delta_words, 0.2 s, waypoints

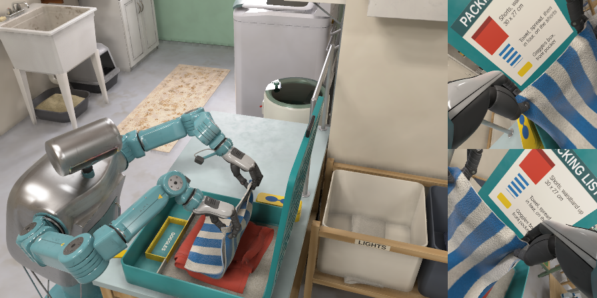R -20 896 864, 21 97 -7, 96 -22 -17, 0, tips 20 45 122, 21 61 126, 4 54 124. L 48 896 1066, 21 97 -7, -88 22 41, 1, tips 16 -43 121, 16 -60 125, 4 -59 125. Base. Camera 1893, -2 57 82, 100 4 0

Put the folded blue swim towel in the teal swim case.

R right 31 down 32 near 10 tipright 1t500528485i499474489m501492497 L right 31 down 32 near 11 tipright 1 close 1t503476488i504523490m501511495 B500500500
